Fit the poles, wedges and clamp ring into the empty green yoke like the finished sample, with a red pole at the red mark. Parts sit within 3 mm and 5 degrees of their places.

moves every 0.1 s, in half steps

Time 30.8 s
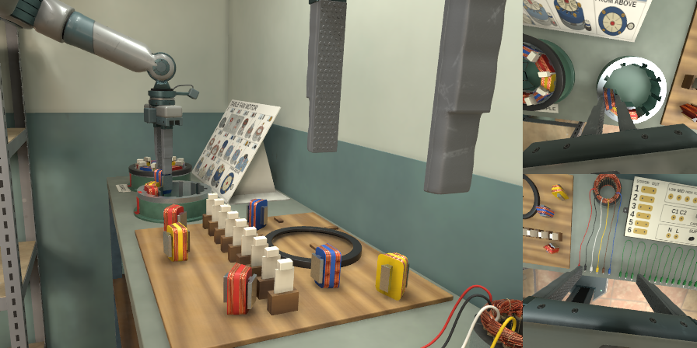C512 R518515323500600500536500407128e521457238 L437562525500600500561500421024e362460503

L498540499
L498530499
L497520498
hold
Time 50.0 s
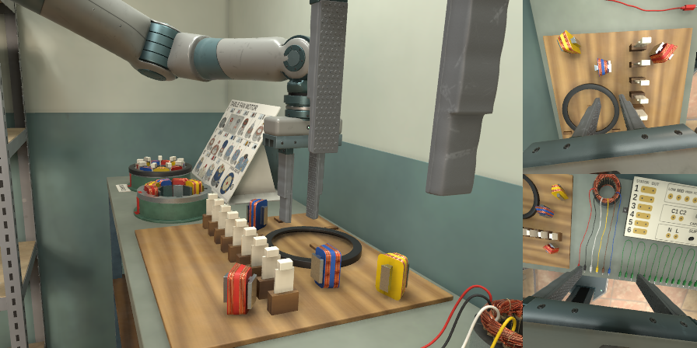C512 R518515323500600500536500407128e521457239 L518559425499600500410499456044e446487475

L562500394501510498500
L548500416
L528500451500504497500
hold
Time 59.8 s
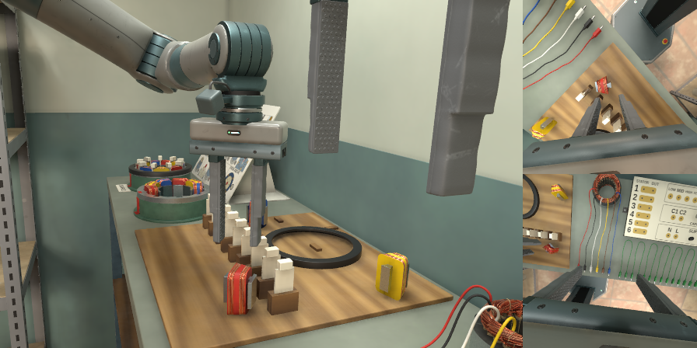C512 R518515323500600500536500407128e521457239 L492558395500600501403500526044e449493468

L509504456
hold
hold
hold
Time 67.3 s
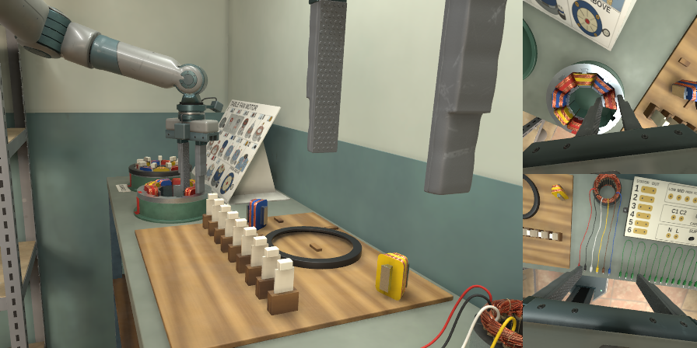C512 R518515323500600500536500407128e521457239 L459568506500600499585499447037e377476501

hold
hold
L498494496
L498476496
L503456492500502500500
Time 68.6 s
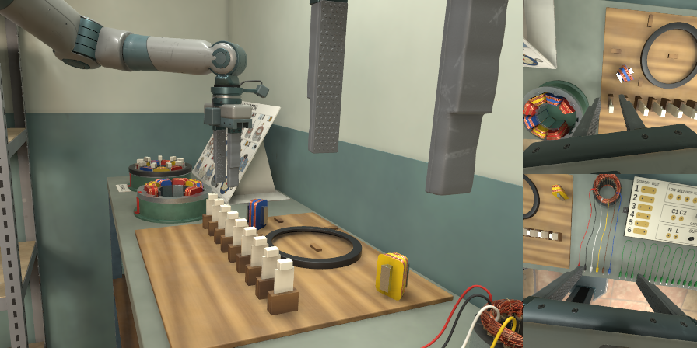C512 R518515323500600500536500407128e521457239 L484557479500600499552499415044e401482498

L602500382500568500500
L602500384500568500500
L602500384500570500500
L602500384501570498500
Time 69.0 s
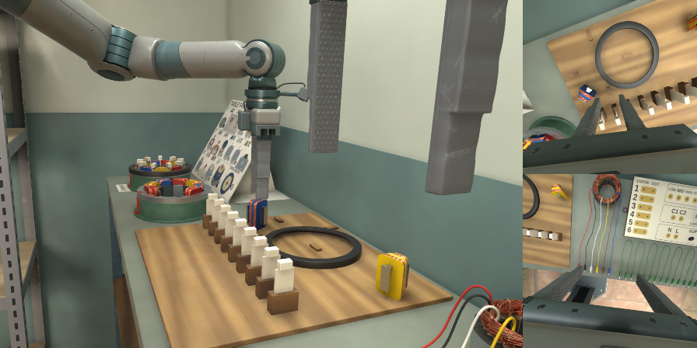C512 R518515323500600500536500407128e521457239 L502558459499600499513499401044e422488489

L602502384501570498500e626504428
L602500384500570497500
L602500384500568497500
L601500386500568497500
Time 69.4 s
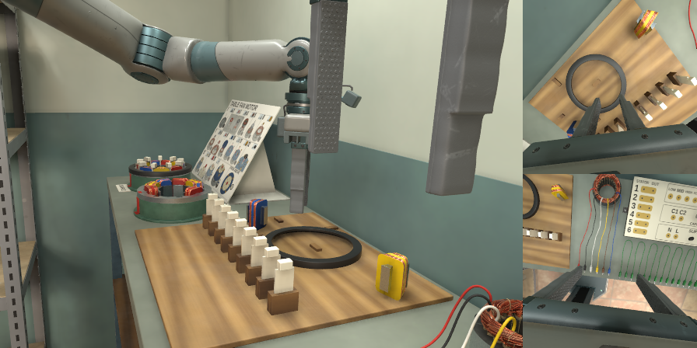C512 R518515323500600500536500407128e521457239 L520558439499600499471499404044e444488476

L601500386501566498500
L601500386501562498500
L601500386501558498500
L599500389500554497500
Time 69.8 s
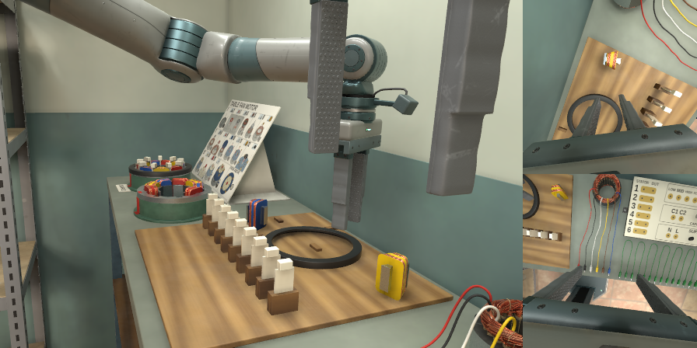C512 R518515323500600500536500407128e521457239 L539559419499600500437499423044e463487457

L585498404500544497500
L566498425501534496500
L539498457
L516498482500508497500
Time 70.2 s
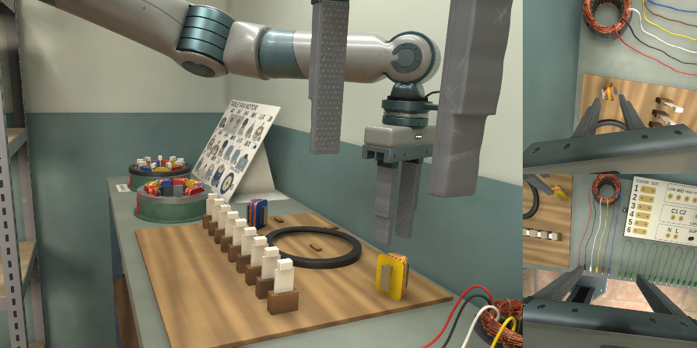C512 R518515322500600500536500407128e521457239 L551559405499600500421499438044e474484440

hold
hold
hold
hold
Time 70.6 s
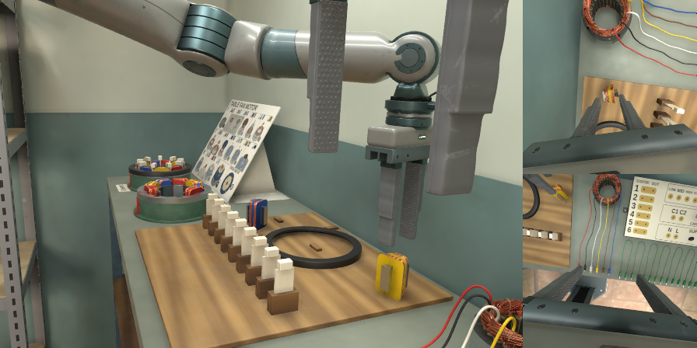C512 R518515323500600500536500407128e521457239 L552559404500600500420500440044e475484439

hold
L496498502
L495498504
hold
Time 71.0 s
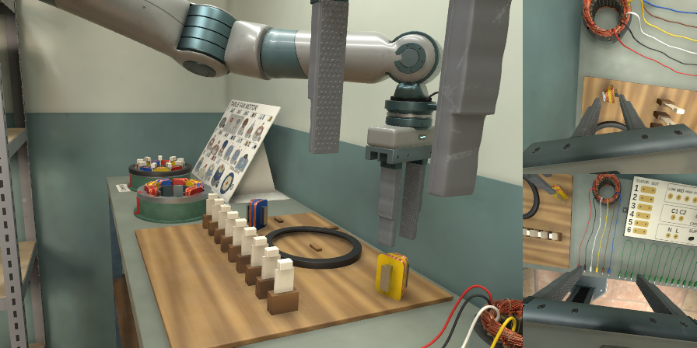C512 R518515323500600500536500407128e521457238 L552559404500600500420500439044e474484440

hold
hold
L497516500500502500500
L498534499e505508481
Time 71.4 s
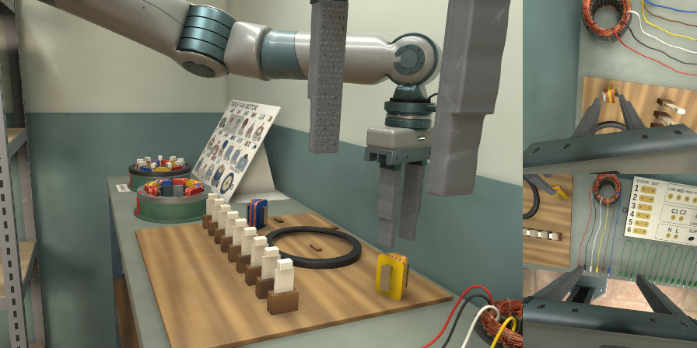C512 R518515323500600500536500407128e521457238 L552561404500600500420500440044e474484439

L498544499503504500500
L500538500501502498500
L497524500
L496514502500500500460
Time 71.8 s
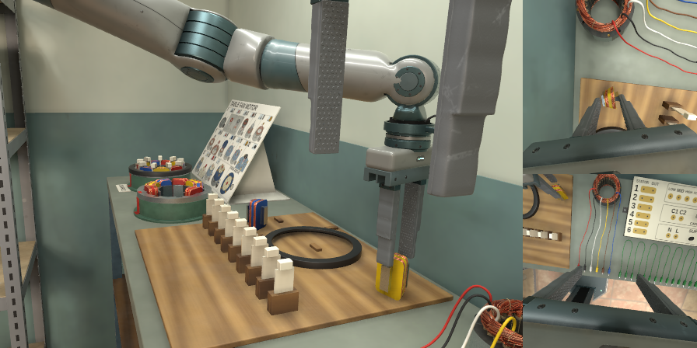C512 R518515323500600500536500407128e521457238 L552567404500600500419500441044e474487437

L496504502500500500460
L496500502500500500460
L497498500500500500490
L497496500500500500490
L497482500500500500490
L495460504
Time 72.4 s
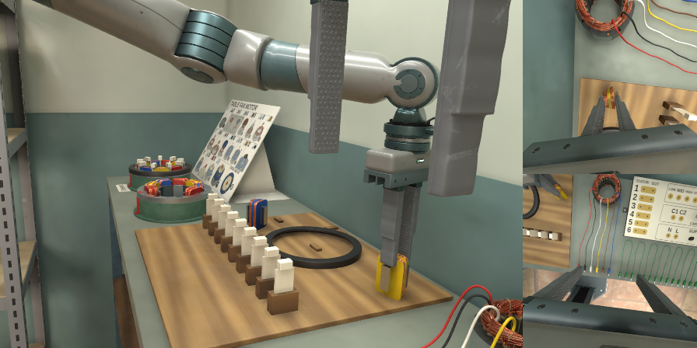C512 R518515323500600500536500407128e521457238 L552567404500600500419500441024e474487437

L479428517500494500500
L459408537498490499500
L431408563498482499500
L409424584500474500500e437482618
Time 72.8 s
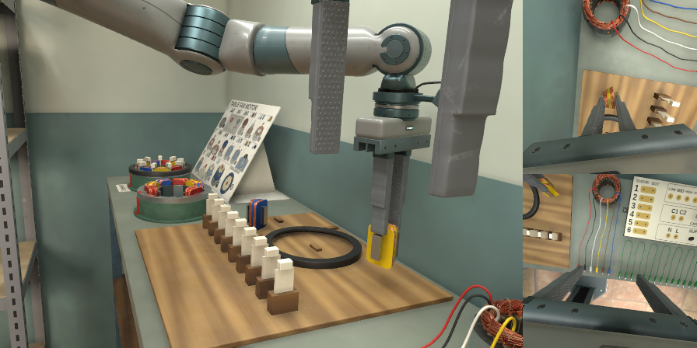C512 R518515323500600500536501407128e521457238 L547554409501600500423501437024e470483448

L392450601499466502500e418494622
L384468610499462502500e405500619
L380480612499460502500e391504615
L377482612499458502500e387500607
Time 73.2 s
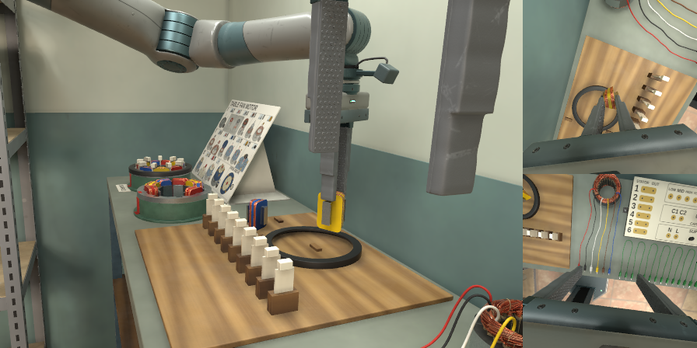C512 R518515323500600500536500407128e521457238 L528548427501600500438501422024e454483470

L377482612499454502500e383496599
L376484614499452502500e377494590
L379484614499452502500e372488583
L377486612500452503500
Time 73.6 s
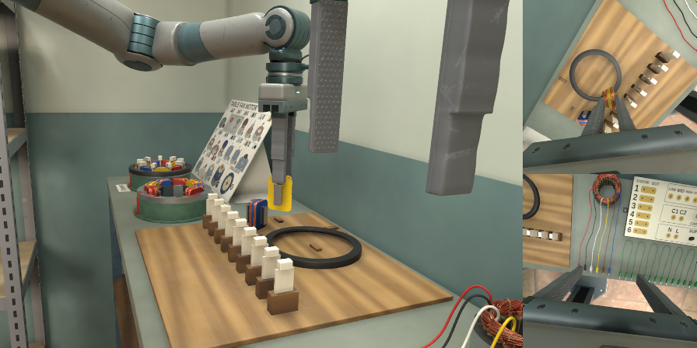C512 R518515323500600500536500407128e521457238 L507545446501600500462500408024e432482487

L379488614502452501500
L377492612502452501500
L379494611500454500500
L379494611499454502500
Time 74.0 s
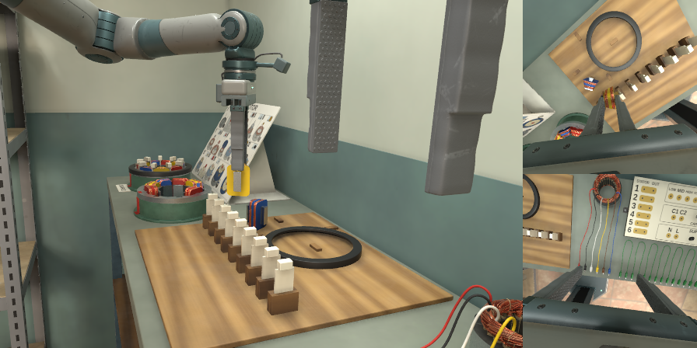C512 R518515323500600500536500407128e521457238 L486544466501600500489500401024e407478498

L380496612500456500500
L380498612500458500500
L381510608500462500500
L386520604502464501500
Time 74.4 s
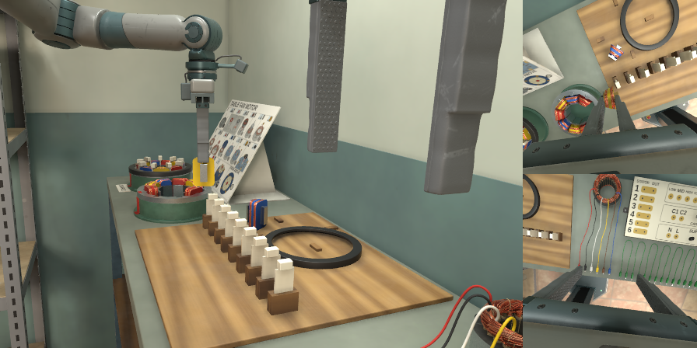C512 R518515323500600500536500407128e521457238 L466545486501600500515499401024e382470503

L402526591502470501500
L422524571502478501500
L453514542502488501500
L477504517
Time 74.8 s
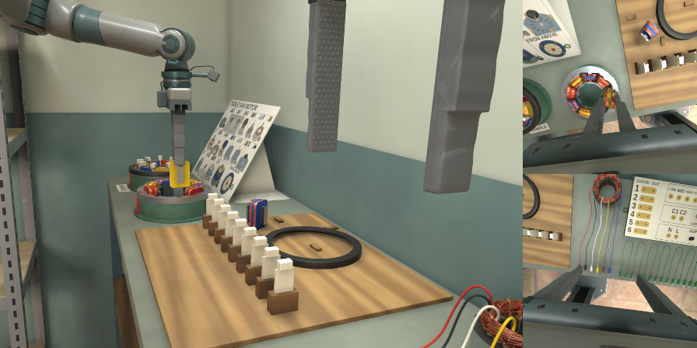C512 R518515323500600500536500407128e521457238 L451550499500600500530500405024e368463503

hold
hold
hold
hold
hold
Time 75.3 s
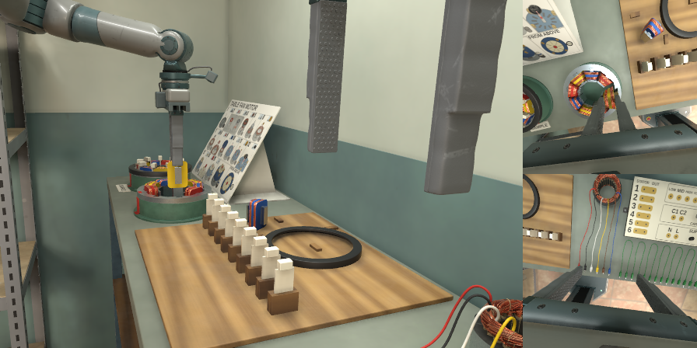C512 R518515323500600500536500407128e521457239 L450550500500600500530500405024e368463503

L500494497
L501494496
hold
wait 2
L498512496498500499500
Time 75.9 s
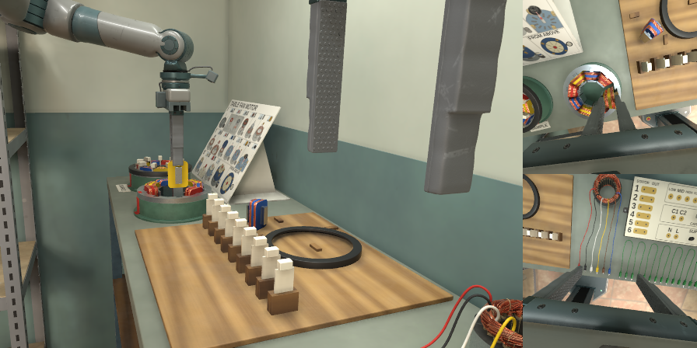C512 R518515323500600500536500407128e521457239 L451550500500600500530500405024e368463503

L498530496
L498542496
L500542497e516516499
L501544498e516514499
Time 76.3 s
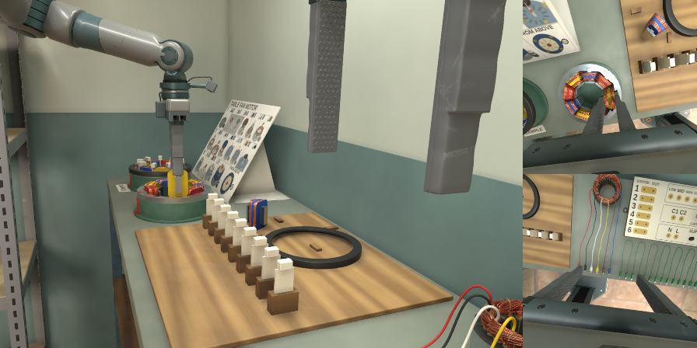C512 R518515323500600500536500407128e521457239 L451556500500600499530499405024e369465503

L500546497
L500546497
L497542498
L500530497
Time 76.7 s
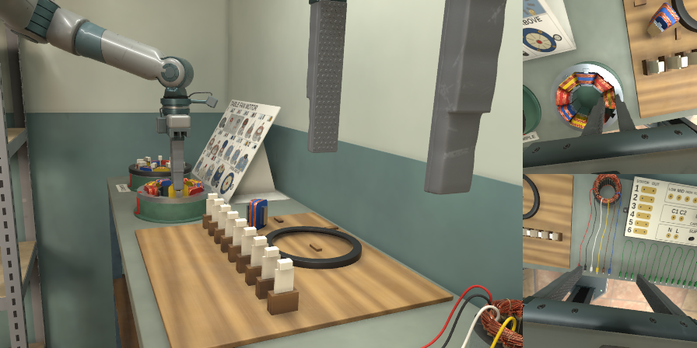C512 R518515323500600500536500407128e521457239 L451566500500600499530499405024e371468503

L500518497
L500506497
hold
hold
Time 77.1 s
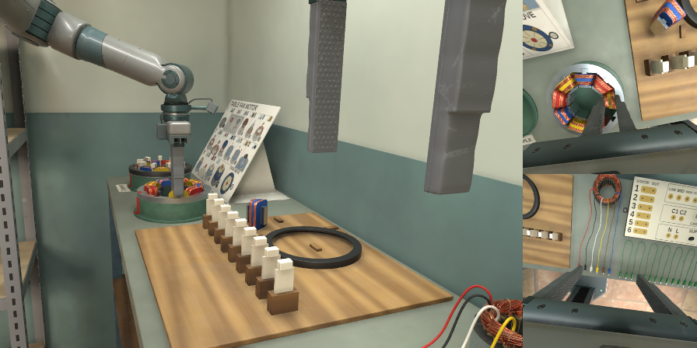C512 R518515323500600500536500407128e521457239 L451568499500600500530500405024e371469502

L497500498500498500513
hold
hold
hold
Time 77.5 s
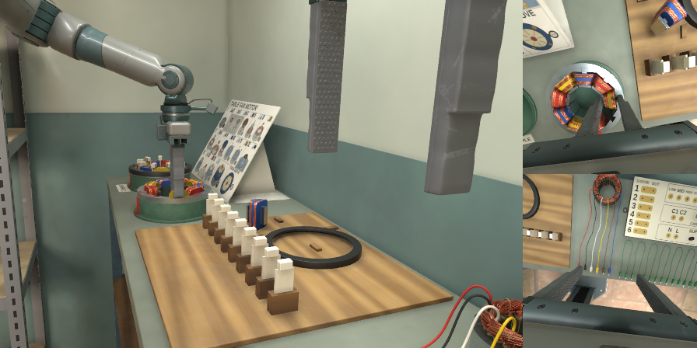C512 R518515323500600500536500407128e521457239 L451569499500600500531500405037e371470502

L498486499
L498466499
L515448491500496500507
L546442477500486500500
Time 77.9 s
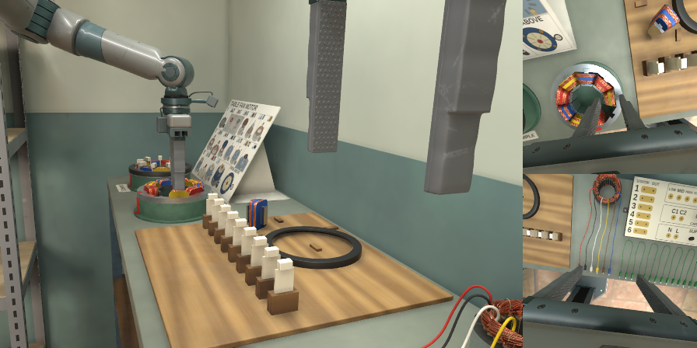C512 R518515323500600500536500407128e521457239 L452563499500600500532500405044e371468503

L579450463500470500500
L606464451500456500500
L621478445500446500500
L629490441500440500500
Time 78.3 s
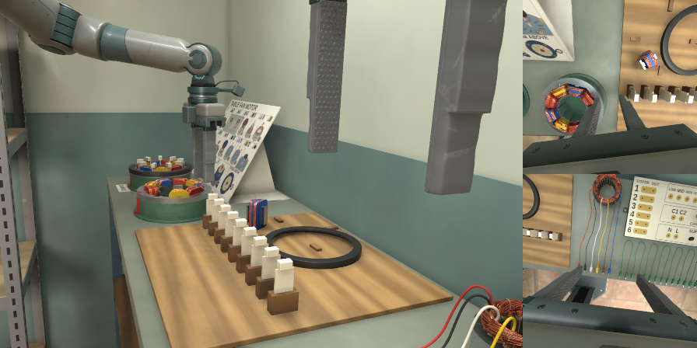C512 R518515323500600500536500407128e521457239 L470557491500600499556499417044e384474502

L629498441500440500500
L628504440500440500500
L616506445500448500500e623538462
L596508455503460500500
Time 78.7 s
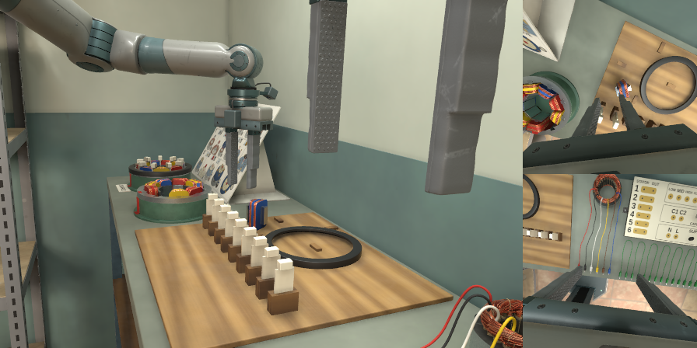C512 R518515323500600500536500407128e521457239 L492558482500600499581500441044e406483496

L566504470501476498500
L533502483501488498500
hold
hold
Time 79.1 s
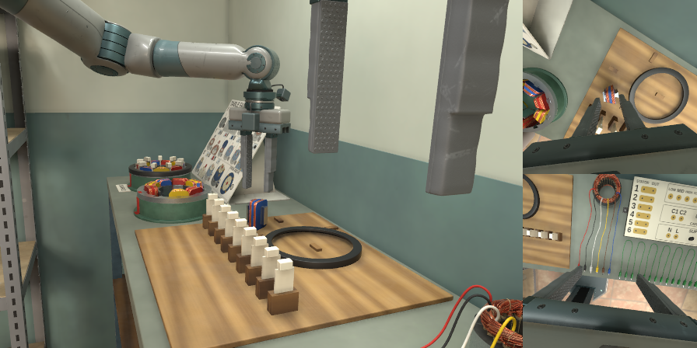C512 R518515323500600500536500407128e521457238 L499559479500600500585500448044e415485493

hold
hold
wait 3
L497500500
hold
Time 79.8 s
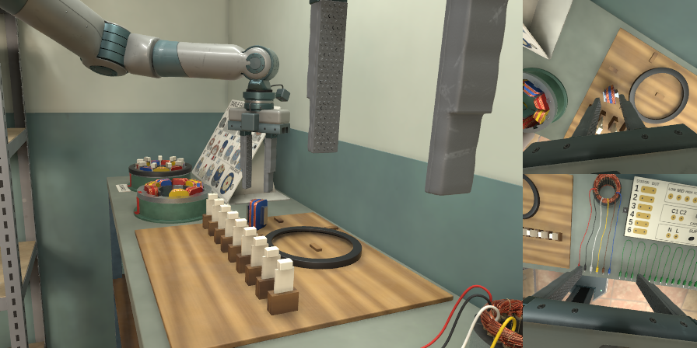C512 R518515323500600500536500407128e521457238 L499559479500600500585500447044e415485493

hold
hold
L500514497500502500500
L499530494500504500500
L499540494
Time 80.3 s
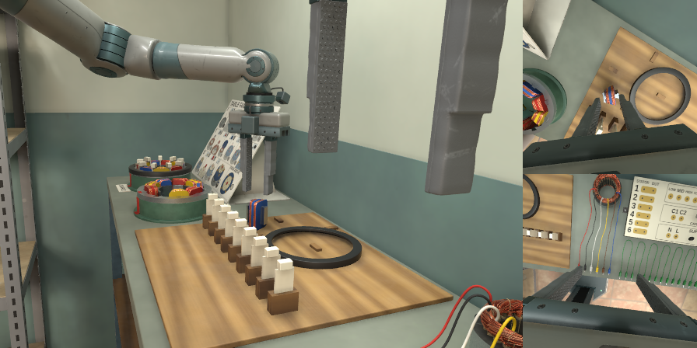C512 R518515323500600500536500407128e521457238 L499562479500600500585500447044e415486493

L500536497500504500500
L500524497
L498514499500500500460
L498504499500500500460
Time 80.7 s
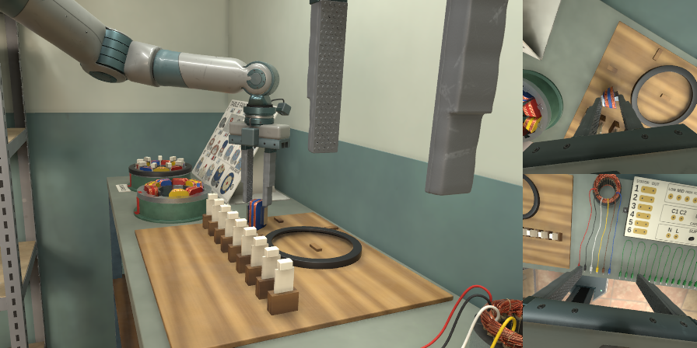C512 R518515323500600500536500407128e521457238 L499567478500600500584500445024e415489491

L498500499500500500476
hold
L498498499
L498482499
L494462501500502500500
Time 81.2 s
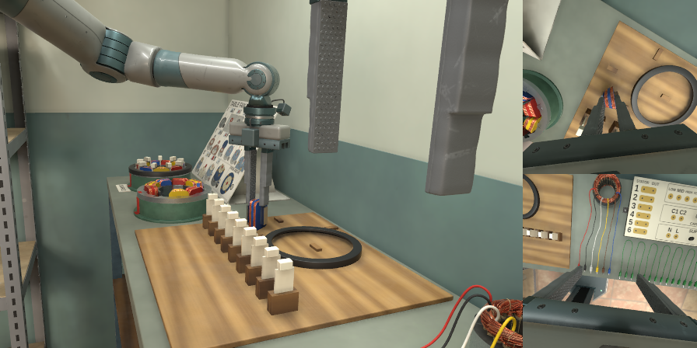C512 R518515323500600500536500407128e521457238 L499567478500600500584500445024e415489491

L475428509501512498500
L449404516501526498500
L422390528500544500500
L403394534500560500500
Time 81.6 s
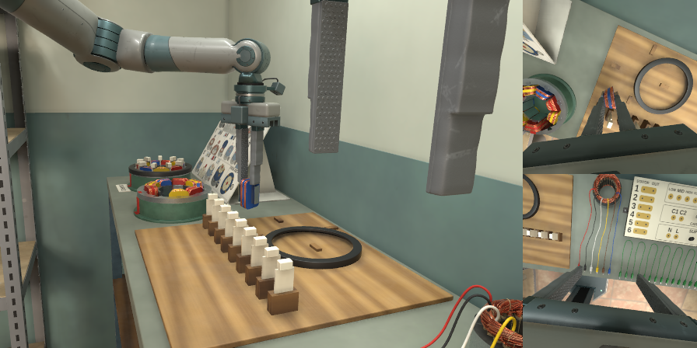C512 R518515323500600500536500407128e521457238 L492553481500600500576500435024e408481497

L387424541500576500500
L374462544500590500500
L368492547499598502500
L366508548500600503500
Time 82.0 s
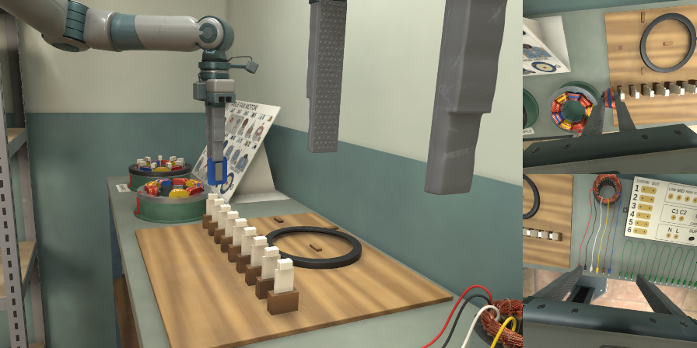C512 R518515323500600500536500407128e521457238 L472545488501600500534500406024e387471503

L362516550502600501500
L362522550502598501500
L374520544500582500500
L399516536500562500500
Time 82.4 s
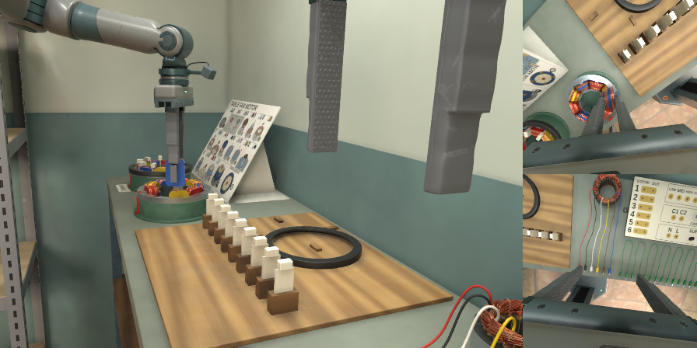C512 R518515323500600500536500407128e521457238 L448549497500600500478500403024e366461503

L437508519500536500500
L471500508502518501500
hold
hold
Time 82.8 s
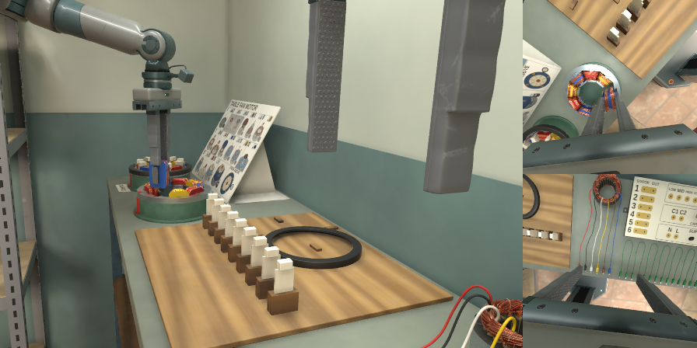C512 R518515323500600500536500407128e521457238 L441550500500600500462500408024e360457502

hold
hold
hold
hold
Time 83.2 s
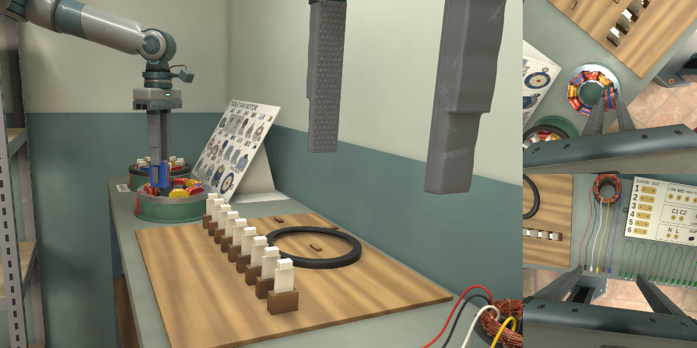C512 R518515323500600500536500407128e521457239 L441550500500600500462500408024e359457502

L498494496
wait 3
L500514497
L500530497502500501500
L500544497
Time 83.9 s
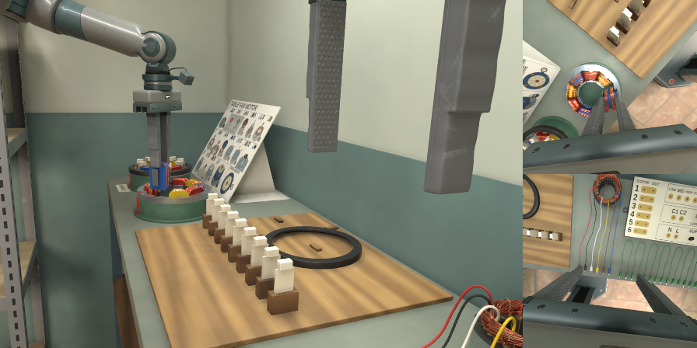C512 R518515323500600500536500407128e521457239 L441552500500600500462500408024e360458503

L500544497
L500544497
L498546496
L497544498
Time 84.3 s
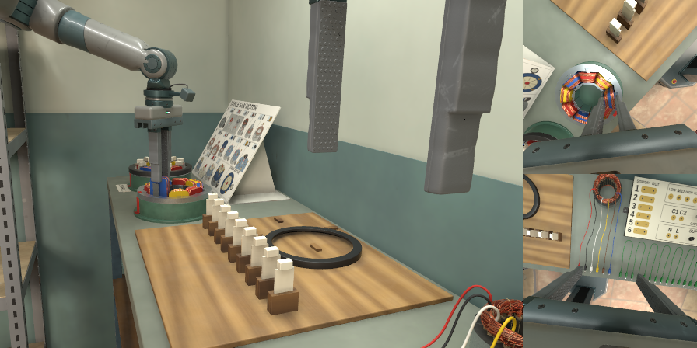C512 R518515323500600500536500407128e521457239 L441561500499600500462500407024e362461502

L498542499e517516501
L500530497
L500518497
L500506497
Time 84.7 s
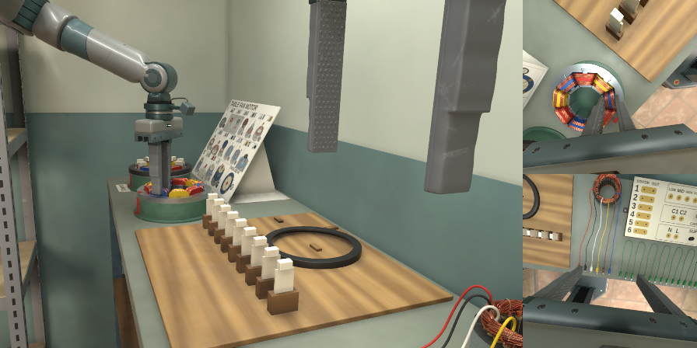C512 R518515323500600500536500407128e521457239 L441568500499600500462500407024e364464503

hold
hold
hold
L497504498500500500513
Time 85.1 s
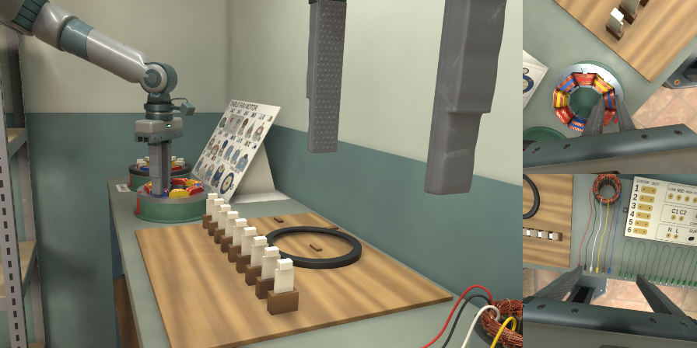C512 R518515323500600500536500407128e521457239 L441568500499600501462500407024e364464503

hold
hold
hold
L498492499
